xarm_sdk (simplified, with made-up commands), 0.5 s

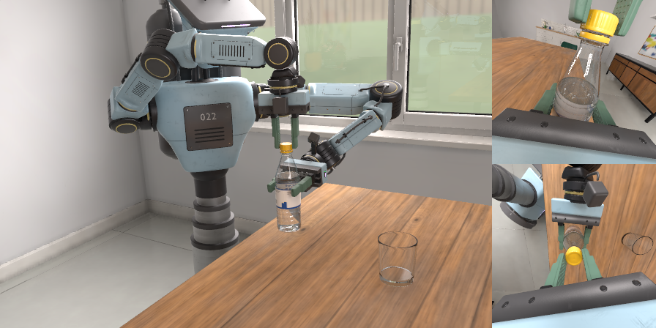R 420 145 1028, 0 1 -100, 49 87 1, 31. L 433 130 919, 66 -74 -14, -74 -67 0, 56. Camera 1469 -148 1295, -94 17 -28, 20 98 -6
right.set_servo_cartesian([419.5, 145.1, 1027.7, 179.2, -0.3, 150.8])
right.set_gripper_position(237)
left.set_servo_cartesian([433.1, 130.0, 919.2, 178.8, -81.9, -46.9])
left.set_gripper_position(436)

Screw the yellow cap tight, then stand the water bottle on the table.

right.set_servo_cartesian([420.3, 144.6, 1027.8, 179.3, 0.2, 128.1])
right.set_gripper_position(161)
left.set_servo_cartesian([432.5, 130.9, 920.7, 183.2, -82.0, -51.1])
left.set_gripper_position(394)
